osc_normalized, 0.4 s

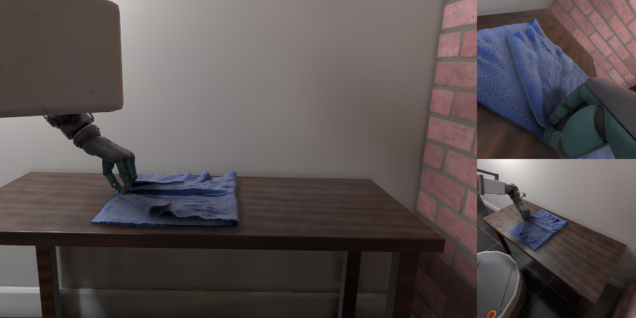R 346 412 18, 3 -16 -99, 71 -69 13, 0, tips 18 43 120, 22 57 121, 5 51 119, -13 61 119, -28 78 107. Camera -34 -447 310, 64 74 -23, 76 -65 3

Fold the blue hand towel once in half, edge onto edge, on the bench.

[-0.043, 0.040, 0.004, -0.003, -0.002, 0.013, 1.00, 0.000, 0.000, 0.000, 0.000, 0.000, 0.000, 0.000, 0.000, 0.000, 0.000, 0.000, 0.000, 0.000, 0.000, 0.000]
